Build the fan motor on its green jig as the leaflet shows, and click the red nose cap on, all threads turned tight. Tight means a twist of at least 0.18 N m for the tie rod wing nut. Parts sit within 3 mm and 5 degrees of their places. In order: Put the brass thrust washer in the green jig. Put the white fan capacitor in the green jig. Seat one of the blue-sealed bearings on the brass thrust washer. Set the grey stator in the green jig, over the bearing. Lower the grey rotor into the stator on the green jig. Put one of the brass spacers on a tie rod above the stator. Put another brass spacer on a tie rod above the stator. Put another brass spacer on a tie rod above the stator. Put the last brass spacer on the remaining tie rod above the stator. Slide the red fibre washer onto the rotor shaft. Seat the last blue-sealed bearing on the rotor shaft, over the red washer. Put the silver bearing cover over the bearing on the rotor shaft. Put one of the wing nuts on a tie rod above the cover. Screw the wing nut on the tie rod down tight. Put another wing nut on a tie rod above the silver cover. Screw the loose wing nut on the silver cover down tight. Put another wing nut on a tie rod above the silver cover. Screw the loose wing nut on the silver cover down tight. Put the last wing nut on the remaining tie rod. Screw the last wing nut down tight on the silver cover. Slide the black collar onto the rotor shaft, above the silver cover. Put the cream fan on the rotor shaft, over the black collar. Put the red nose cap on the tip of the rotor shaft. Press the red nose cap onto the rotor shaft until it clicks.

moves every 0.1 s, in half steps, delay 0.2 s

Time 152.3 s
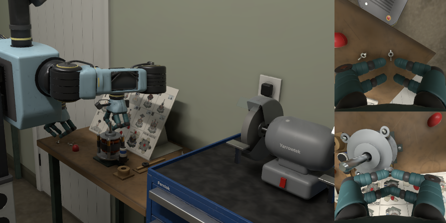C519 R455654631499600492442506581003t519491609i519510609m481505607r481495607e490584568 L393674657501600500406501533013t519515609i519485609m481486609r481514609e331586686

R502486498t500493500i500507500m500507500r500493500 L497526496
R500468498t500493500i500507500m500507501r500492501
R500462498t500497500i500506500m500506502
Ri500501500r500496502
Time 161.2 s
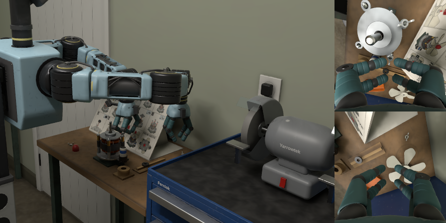C519 R514648607500600500595500531018t519483631i519517631m481517631r481483631e499581533 L466650615500600500536500593011t519514610i519486609m481488608r481513608e407579661

L499496506500462500500
L498498502
hold
hold
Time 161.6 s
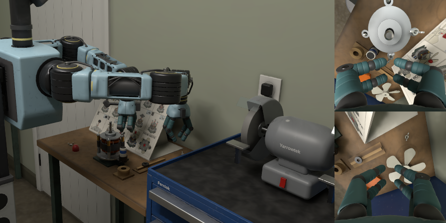C519 R514648607500600500595500531018t519483631i519517631m481517631r481483631e499581533 L467649616500600500507500600011t519514610i519486609m481487609r481513609e407580661

hold
L506500517t500495500i500505500m500505500r500495500
L516502530500498500500e500500502
L516506530t500495500i500505500m500505500r500495500
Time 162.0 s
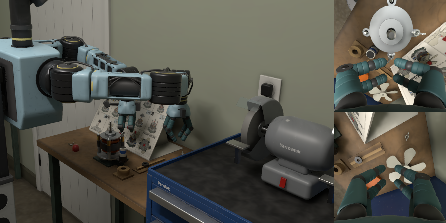C519 R514648607500600500595500531018t519483631i519517631m481517631r481483631e499581533 L467649616500600500505500600010t519513610i519487609m481487609r481513609e407580661

L509510519t500494500i500505500m500505500r500495500
L501514506i500505500m500505500r500495500
L498516500t500498498i500503498m500503498r500497498
L503512492t500497497i500506496m500506496r500494496
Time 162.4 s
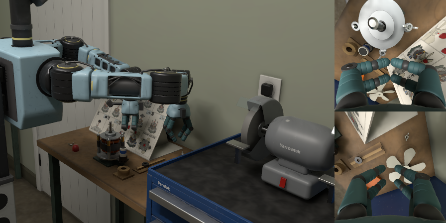C519 R514648607500600500595500531018t519483631i519517631m481517631r481483631e499581533 L470651620499600500504500600000t519507610i519492609m481493609r481507609e407580661

L505508481t500498498i500504497m500504497r500496497
L502504455m500503498
L493502434i500502499
L472500441t500498499r500497498
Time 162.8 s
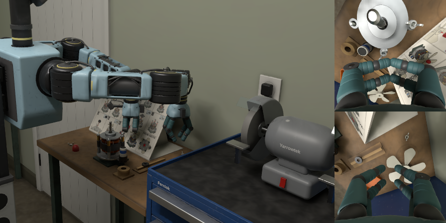C519 R514648607500600500595500531018t519483631i519517631m481517631r481483631e499581533 L470652619499600500504500600000t519506609i519495608m481494609r481506609e407581660

L455498466500500498500i500502499e493490511
L450498501m500502498r500498498
L456500529i500502498
L474502556t500498498i500504497m500504497r500496497
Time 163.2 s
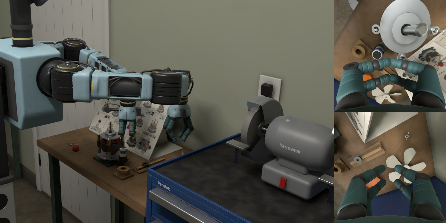C519 R515648607500600500595500530018t519483631i519517631m481517631r481483631e499581533 L467653610500600500504500600000t519506609i519494609m481494609r481506609e409581657

L495504576t500498497i500506495m500506495r500494495
L521502566t500499499i500504497m500504497r500496497
L540502537t500501500i500501499m500501499r500499499
L545500502
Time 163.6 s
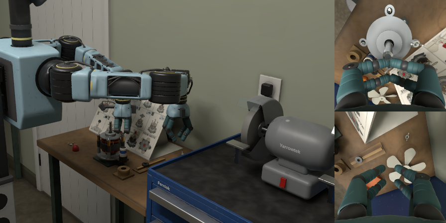C519 R514648607500600500595500531018t519483631i519517631m481517631r481483631e499580533 L463653619500600500504500600000t519506608i519494608m481494608r481506608e404580664

L539500474i500500499
L523500446r500499499
L504502427e528500458
L479502434m500501499
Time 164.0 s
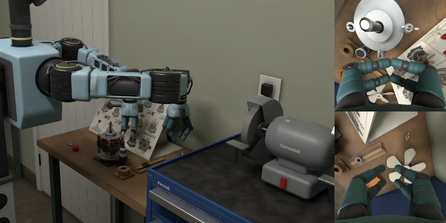C519 R514648607500600500595500531018t519483631i519517631m481517631r481483631e499581533 L470653620500600500504500600000t519507608i519495606m481494609r481506609e406581661

L460500459
L449498493
L450498521t500498498i500503498m500503497r500496497
L467500551t500497498i500505497m500505496r500495496
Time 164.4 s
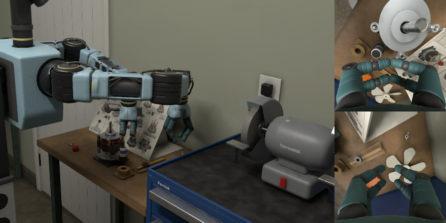C519 R515648607500600500595500530018t519483631i519517631m481517631r481483631e499581533 L467653611500600500504500600000t519507608i519493607m481493609r481507609e408581658

L488502570r500495496
L511504565
L529502544t500501502i500500501m500501500r500500499
L538500515t500501501m500500499r500500499
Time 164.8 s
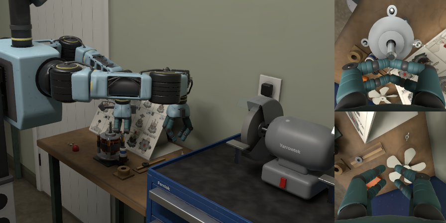C519 R514648607500600500595500531018t519483631i519517631m481517631r481483631e499581533 L463653618500600500504500600000t519506607i519494607m481494608r481506608e405580663

L541500492m500500499r500500499
L533500473r500499500e525502464
L520502459m500501500r500499500e527498462
L504502443i500499501e522496467
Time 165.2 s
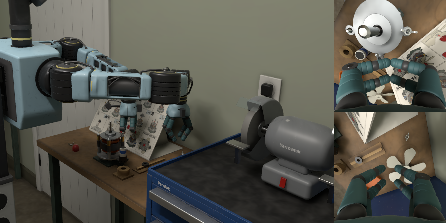C519 R514648607500600500595500531018t519483631i519517631m481517631r481483631e499581533 L469653621500600500504500600000t519507608i519494607m481493608r481507608e406581662

L487504435
L463502451
L447500481
L447498514t500498498i500502498m500504497r500496497
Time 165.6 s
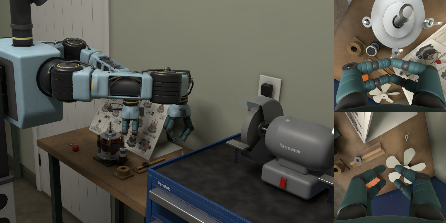C519 R515649607500600500595500531018t519483631i519517631m481517631r481483631e499580533 L470653612500600500504500600000t519508609i519493608m481493608r481507608e409581657

L461500540t500496497i500505496m500506496r500494496
L484502559t500498499i500504497
L504502570m500504497r500495497
L519502552t500502502i500500501m500500499r500499500
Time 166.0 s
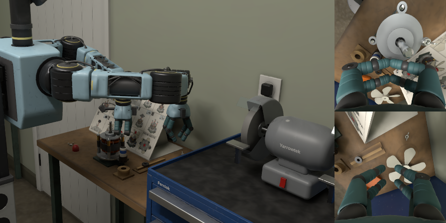C519 R514648607500600500595500530018t519483631i519517631m481517631r481483631e499580533 L463653615500600500504500600000t519505606i519494607m481494608r481506608e405580663

L526500527m500499500r500501500
L521498507
Lr500500499
Lt500498499i500503498m500503498r500497498
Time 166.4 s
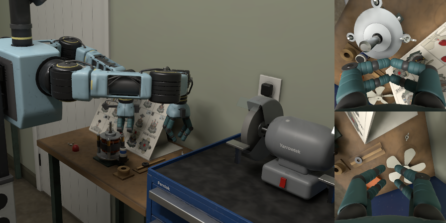C519 R514648607500600500595500531018t519483631i519517631m481517631r481483631e499580533 L466653621500600500504500600000t519507608i519493608m481493608r481507608e405581664

L500500500t500497498i500504497m500505497r500495497
Li500504497r500495497
Lt500500501i500500501m500501500r500499500
L506500497t500501500i500500501
L518500495i500499501r500500499
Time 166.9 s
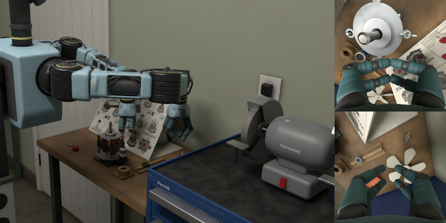C519 R514648607500600500595500531018t519483631i519517631m481517631r481483631e499580533 L467653621500600500504500600000t519506607i519494607m481494607r481506607e405581663

L524500486m500500499r500500499
L522502473t500499500
L512502454i500499501m500501499
L499504436e522498467
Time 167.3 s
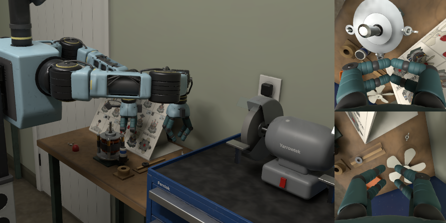C519 R514648607500600500595500531018t519483631i519517631m481517631r481483631e499580533 L469653621500600500504500600000t519508608i519494607m481493608r481507608e406581661

L477502439r500499500
L454500460r500498500
L445498494i500501500
L453498525t500497498i500503498m500504498r500496498
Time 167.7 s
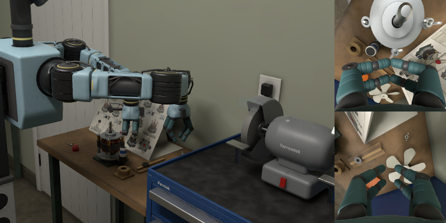C519 R515649607500600500595500531018t519483631i519517631m481517631r481483631e499581533 L470654613500600500504500600000t519508608i519493607m481493608r481507608e409581657

L471500549t500497498i500505497m500506497r500495496
L492502570r500495496
L517502566t500500501i500503498m500503498r500497498
L543502544t500502502i500500501m500500499r500499500
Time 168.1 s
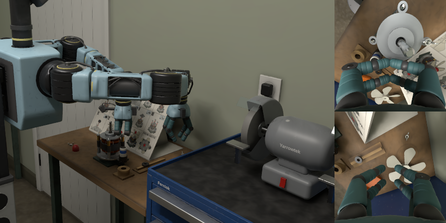C519 R514648607500600500595500530018t519483631i519517631m481517631r481483631e499581533 L463653613500600500504500600000t519505607i519493607m481494608r481506608e406580662

L550500509t500501501i500500501r500500499
L541500478i500501500m500500499r500500499
L524502452e527500460
L504504431i500499501m500501500
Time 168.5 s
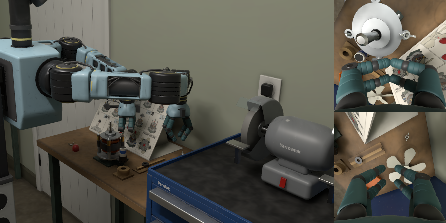C519 R514648607500600500595500531018t519483631i519517631m481517631r481483631e499581533 L468653622500600500504500600000t519507608i519493608m481493608r481506608e405581663

L480504432
L455502454i500499501
L446498489t500499499
L450498519t500497498i500503498m500504498r500496498
